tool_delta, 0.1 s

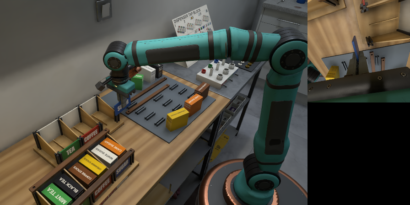R -93 641 801, 5 100 6, -79 0 61, 3. Camera 780, 3 62 79, 100 -5 0

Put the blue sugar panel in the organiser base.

R542534484500498499497
